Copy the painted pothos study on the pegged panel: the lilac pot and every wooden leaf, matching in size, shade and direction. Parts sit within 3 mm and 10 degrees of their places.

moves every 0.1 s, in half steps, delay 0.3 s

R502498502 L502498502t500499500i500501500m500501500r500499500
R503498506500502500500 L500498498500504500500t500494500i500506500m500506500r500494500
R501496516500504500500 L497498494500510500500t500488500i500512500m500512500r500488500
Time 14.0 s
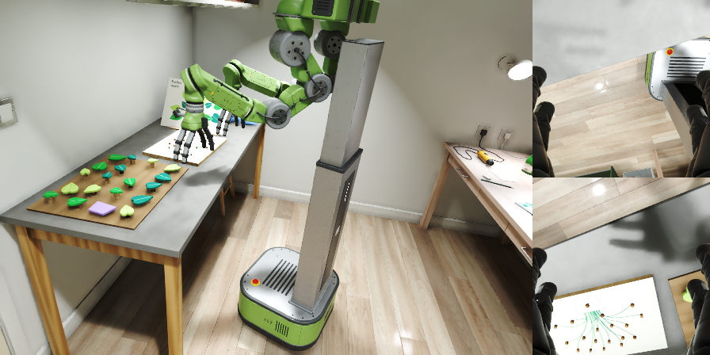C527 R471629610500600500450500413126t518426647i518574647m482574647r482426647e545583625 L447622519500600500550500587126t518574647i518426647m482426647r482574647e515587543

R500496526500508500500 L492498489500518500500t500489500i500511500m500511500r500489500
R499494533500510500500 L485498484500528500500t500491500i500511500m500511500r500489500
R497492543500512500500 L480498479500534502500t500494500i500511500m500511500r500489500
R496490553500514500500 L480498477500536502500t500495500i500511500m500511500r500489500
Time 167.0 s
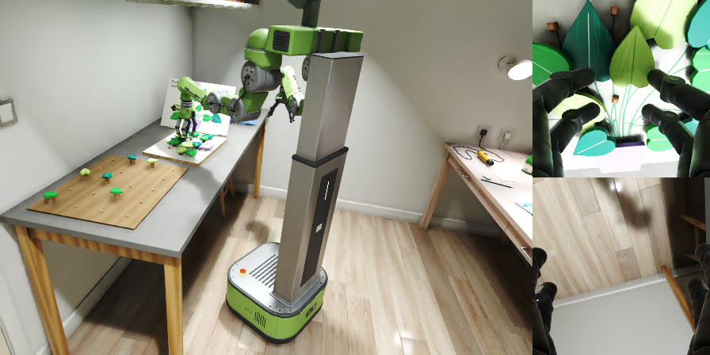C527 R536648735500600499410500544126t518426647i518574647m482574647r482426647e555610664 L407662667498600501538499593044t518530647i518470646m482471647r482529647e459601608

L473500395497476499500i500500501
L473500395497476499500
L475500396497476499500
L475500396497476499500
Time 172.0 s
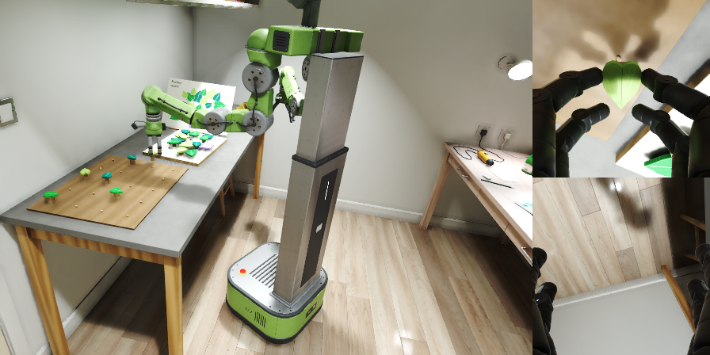C527 R536648735500600500410500544126t518426647i518574647m482574647r482426647e555610665 L388659598500600500464500593031t518524647i518477647m482482645r482519645e460609574

L503490520500462500500
L503492520500462500500
L500492519501462502500
L500496519500462500500
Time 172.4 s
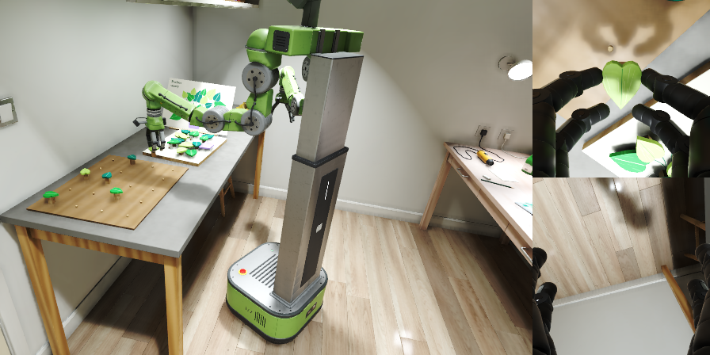C527 R536648735500600500410500544126t518426647i518574647m482574647r482426647e555610665 L388657602500600500440501580031t518524647i518477647m482482645r482519645e459609576

L502498518502462499500
L500496519502462499500
L500496519500462500500
L503498520500462500500
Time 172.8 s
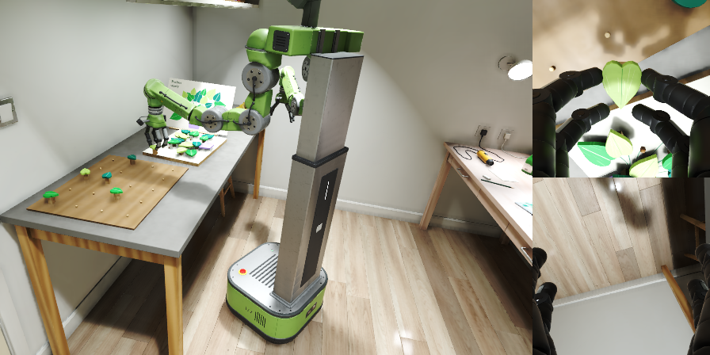C527 R536648735500600500410500544126t518426647i518574647m482574647r482426647e555610665 L388656607500600500420500559031t518524647i518477647m482482645r482519645e457610578

L503500520500462500500
L500498519501462502500
L502498518501462502500
L502498518500462500500
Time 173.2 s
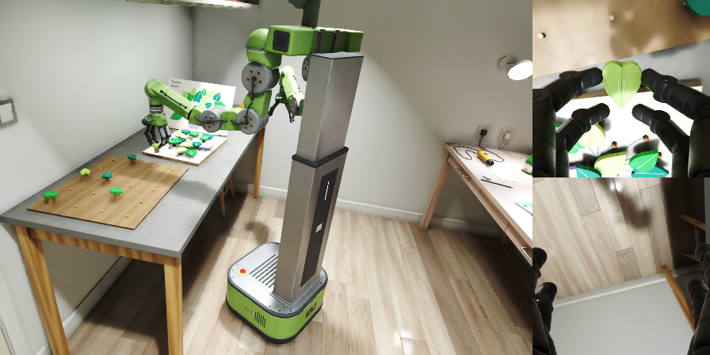C527 R536648735500600500410500544126t518426647i518574647m482574647r482426647e555610665 L388655611500600500406500534031t518524647i518477647m482482645r482519645e456610581

L500498519500464500500
L500500519500462500500
L500498519500462500500
L503498520502462499500
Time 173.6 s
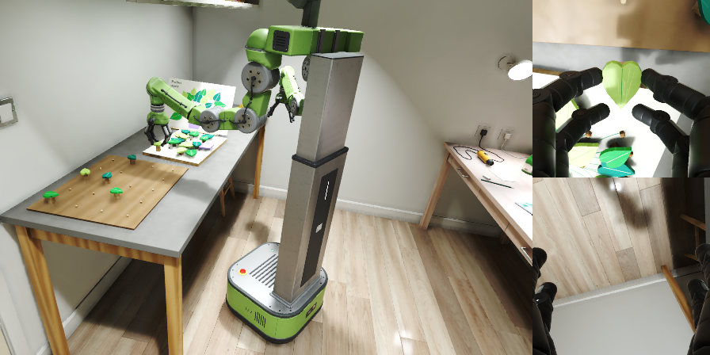C527 R536648735500600500410500544126t518426647i518574647m482574647r482426647e555610665 L388655615500600500400500507031t518524647i518477647m482482645r482519645e455611583

L503498520503462501500
L502500518500462500500
L500498519500462500500
L502498518500462500500
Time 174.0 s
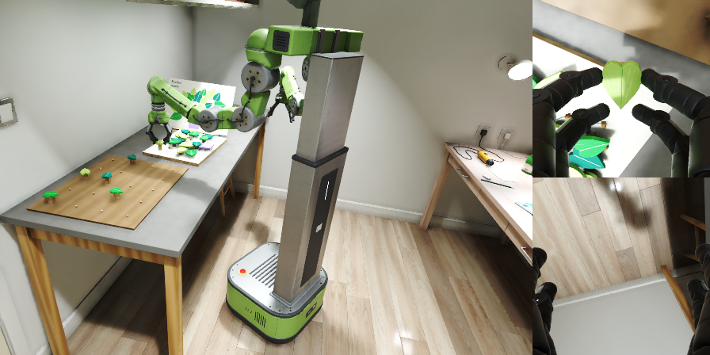C527 R536648735500600500410500544126t518426647i518574647m482574647r482426647e555610665 L388656620500600500402500478031t518524647i518477647m482482645r482519645e454612585

L502498518500462500500
L502498518500462500500
L500498519501462502500
L500498519501462502500
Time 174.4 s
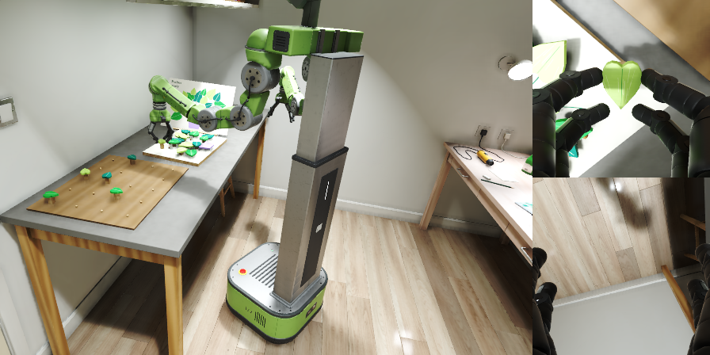C527 R536648735500600500410500544126t518426647i518574647m482574647r482426647e555610665 L388656624500600500412500452031t518524647i518477647m482482645r482519645e452613588

L500498519502464499500
L502498518502464499500
L502498518500462500500
L502498518500462500500
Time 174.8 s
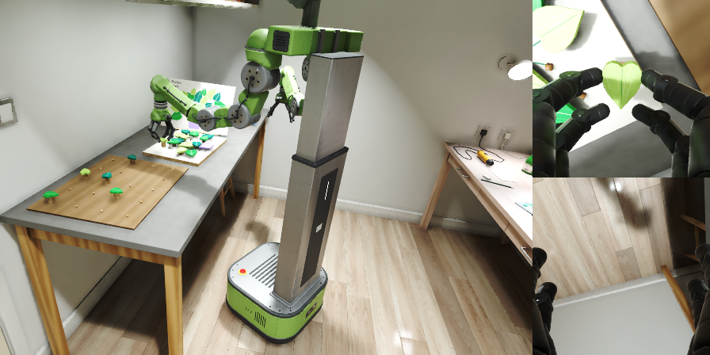C527 R536648735500600500410500544126t518426647i518574647m482574647r482426647e555610664 L387655629500600500429500429031t518524647i518477647m482482645r482519645e451613590

L501498521500462500500
L501498521501462502500
L502500518501462502500
L501500516502462499500
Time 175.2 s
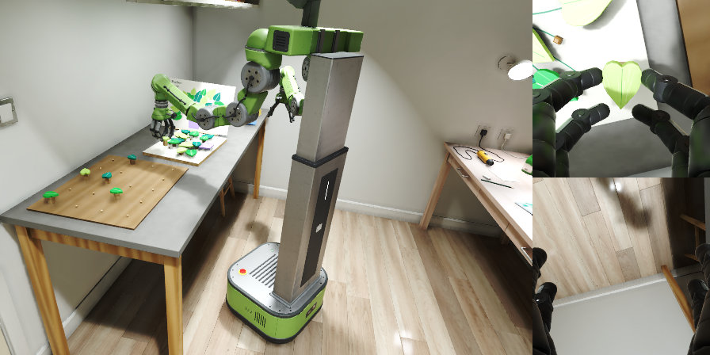C527 R536648735500600500410500544126t518426647i518574647m482574647r482426647e555610664 L387655633500600500452500412031t518524647i518477647m482482645r482519645e450613593

L502498518502462499500
L500498519500462500500
L500500519500462500500
L502502518500462500500
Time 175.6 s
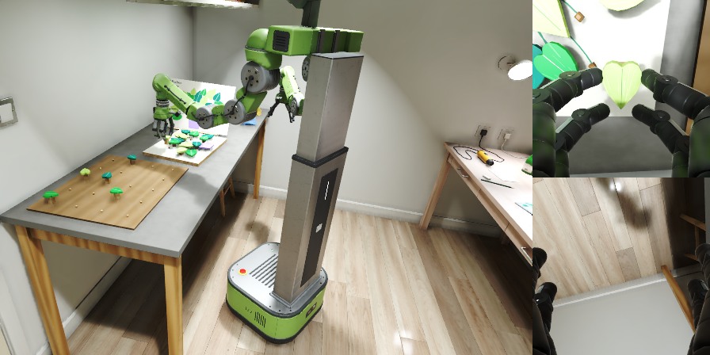C527 R536648735500600500410500544126t518426647i518574647m482574647r482426647e555610664 L387656638500600500479500402031t518524647i518477647m482482645r482519645e449612595

L502502518501462502500t500495499i500505499
L501502516501466502500
L501504515502468499500
L501506510502476499500
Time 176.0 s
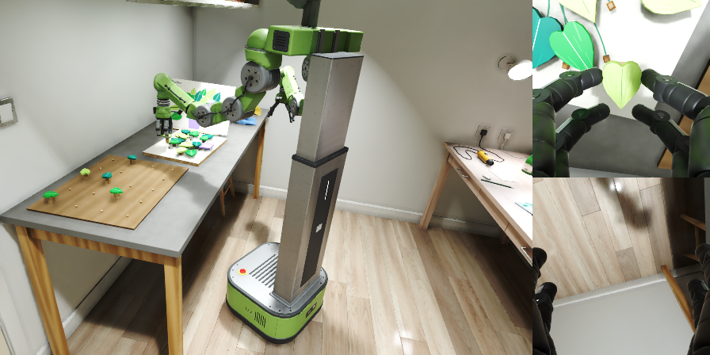C527 R536648735500600500410500544126t518426647i518574647m482574647r482426647e555610664 L387656642500600500507500400031t518524647i518476647m482482645r482519645e448612598

L502508506500486500500
hold
L502500499501498502500
hold
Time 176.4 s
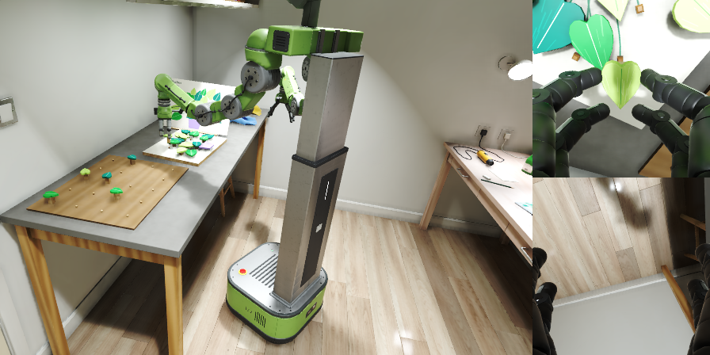C527 R536648735500600500410500544126t518426647i518574647m482574647r482426647e555610664 L387658645500600500525500403031t518523647i518476647m482482645r482519645e448611600

hold
L501504497
L501510497
L503518497
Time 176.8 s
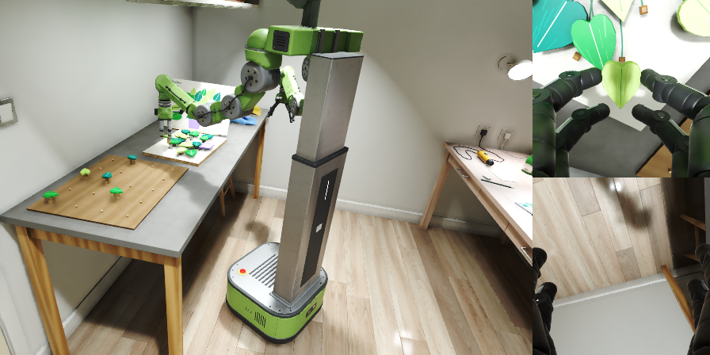C527 R536648735500600500410500544126t518426647i518574647m482574647r482426647e555610664 L387658645499600500525500403031t518523647i518476647m482482645r482519645e448612600

L503522497
L501520497
L499512498
L501508497
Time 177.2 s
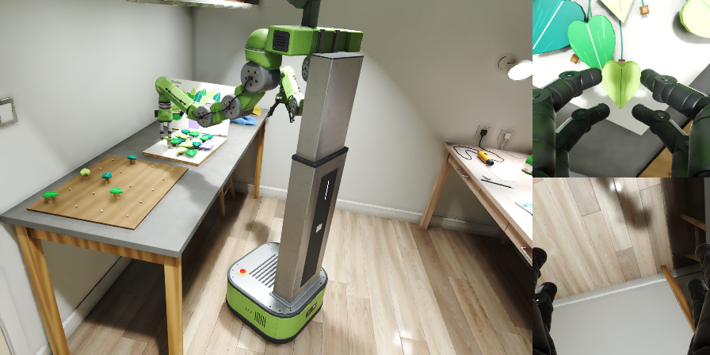C527 R536648735500600500410500544126t518426647i518574647m482574647r482426647e555610664 L388662645500600500525500403031t518523647i518476647m482482645r482519645e449613599

L501508497
L501510497
L501510497
hold
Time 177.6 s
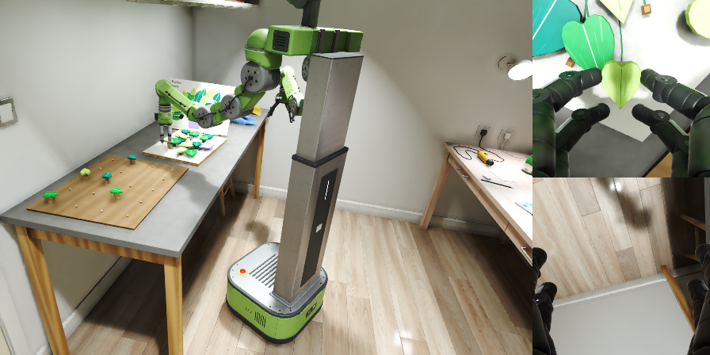C527 R536648735500600500410500544126t518426647i518574647m482574647r482426647e555610664 L387665645500600500525500403031t518523647i518476647m482482645r482519645e449614599

hold
L503500497t500497499i500504499
L503498497t500499500i500501500
Lt500501500i500499500m500499500r500501500
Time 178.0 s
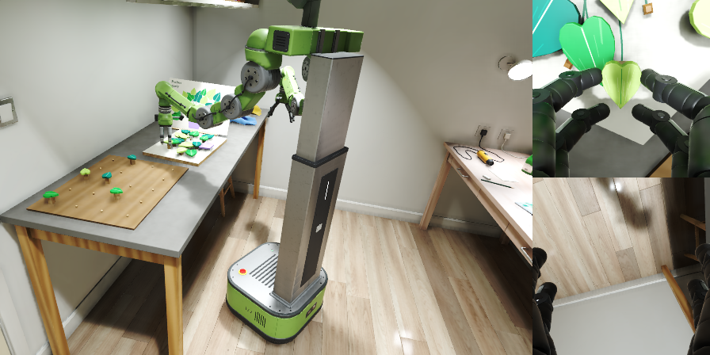C527 R536648735500600500410500544126t518426647i518574647m482574647r482426647e555610664 L387666645499600500525500403031t518523647i518476647m482482645r482519645e449614599

Lt500501500i500499500m500498500r500502500
Lt500502500i500498500m500497500r500503500
L501494497t500502500i500497500m500497500r500503500
L500488500t500504500i500495500m500494500r500506500
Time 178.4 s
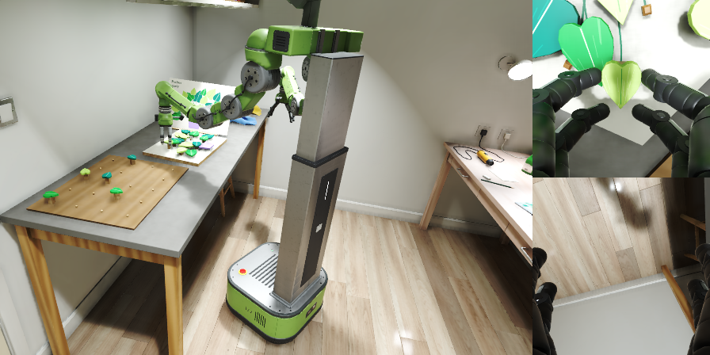C527 R536648735500600500410500544126t518426647i518574647m482574647r482426647e555610664 L388666645500600500525500403033t518525647i518475647m482481645r482519645e449614599

L499482498t500501500i500498500m500495501r500504501
L497476486500506500500t500503500i500497500m500493501r500507501
L493472468500514500500
L486478446500524500500
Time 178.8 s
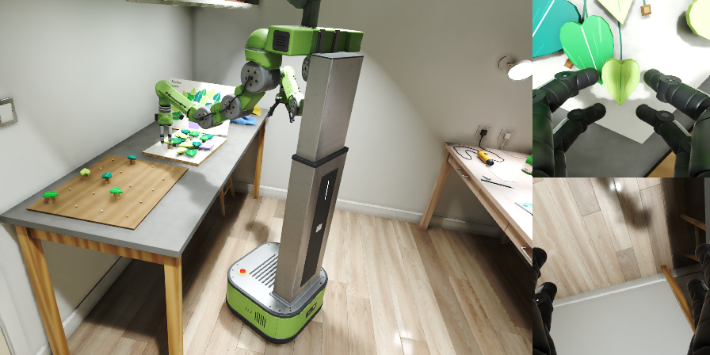C527 R536648735500600500410500544126t518426647i518574647m482574647r482426647e555610664 L387664645499600500525500403040t518528647i518471647m482475646r482525646e449614599

L481488424499532498500m500498500
L477496415499538498500
L477498413500538500500
L477500413498538501500
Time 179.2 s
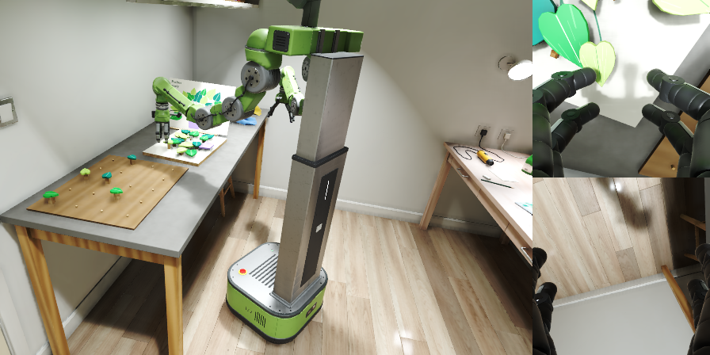C527 R536648735500600500410500544126t518426647i518574647m482574647r482426647e555610664 L385660635500600500509500400044t518530647i518470647m482471646r482529646e448615594

L477498415498538501500
L477498415499540498500
L477498415499540498500
L479500414498538501500
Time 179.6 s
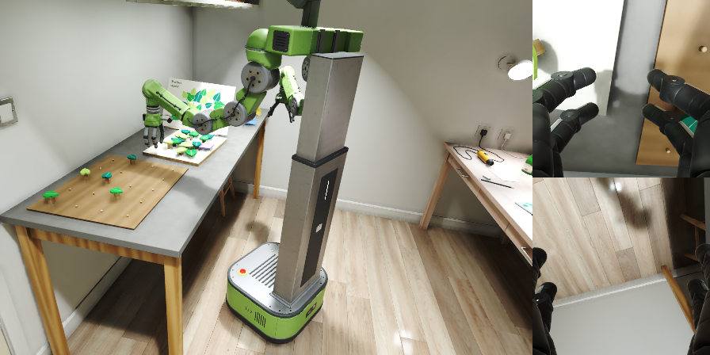C527 R536648735500600500410500544126t518426647i518574647m482574647r482426647e555610665 L379660617500600500481500402044t518530647i518470647m482470646r482529646e448616585

L477500415498538501500
L477498415500538500500
L477498415500538500500
L477498413498540501500
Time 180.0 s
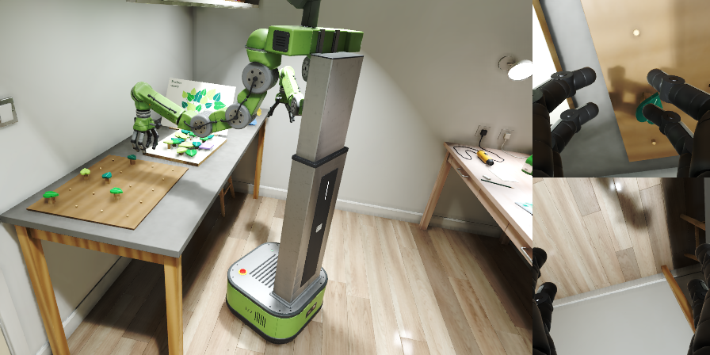C527 R536648735500600500410500544126t518426647i518574647m482574647r482426647e555610665 L374660598500600500454500411044t518530647i518470647m482470646r482529646e446616577

L477498415498540501500
L477498415501538502500
L480498416500538500500
L481498420498536501500
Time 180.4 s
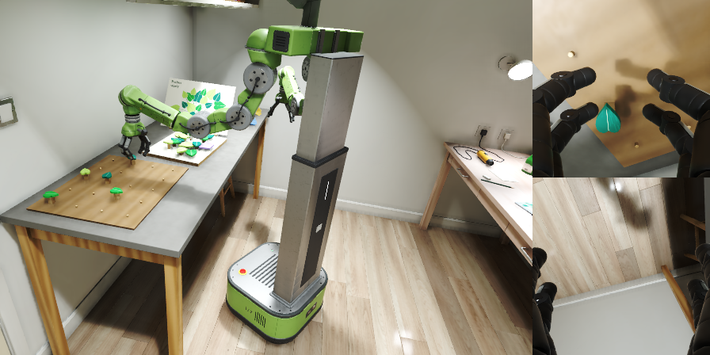C527 R536648735500600500410500544126t518426647i518574647m482574647r482426647e555610665 L369660580500600500430500429044t518530647i518470647m482470646r482529646e443614569

L482498428498532501500
L486498448499524503500
L493498468501514502500
L499498485500506500500
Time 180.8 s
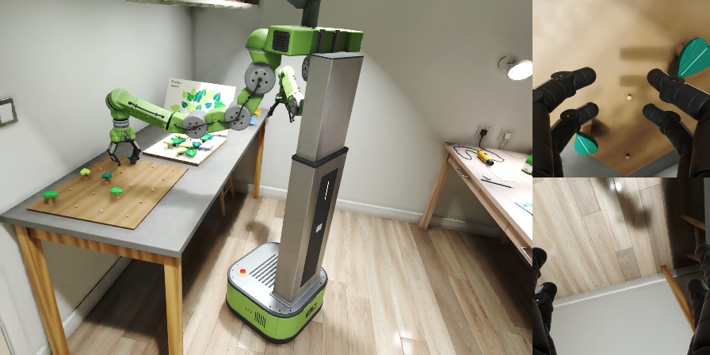C527 R536648735500600500410500544126t518426647i518574647m482574647r482426647e555610665 L364660563501600500414501449044t518530647i518470647m482470646r482529646e440611562

hold
L502498499
hold
B501501500
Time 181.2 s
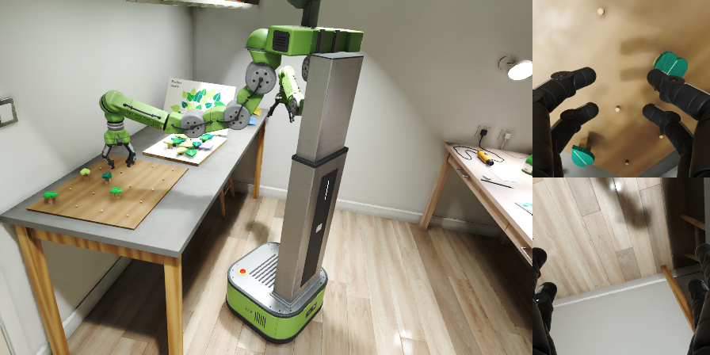C527 R536648735500600500410500544126t518426647i518574647m482574647r482426647e555610665 L363660559501600500410501455044t518530647i518470647m482470646r482529646e439610560

B506506500
B517515500
B529525499
B537533499
B541536499
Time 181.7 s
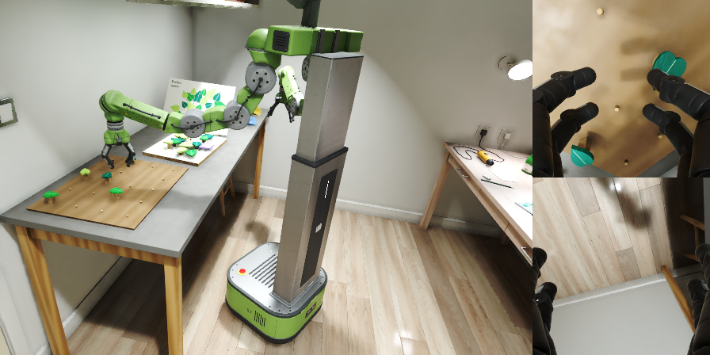C527 R534648735499600500410499544126t518426647i518574647m482574647r482426647e551610664 L362659559500600500411500455044t518530647i518470647m482470646r482529646e435610560

B541536499
B536532499
B526524500
B514513500
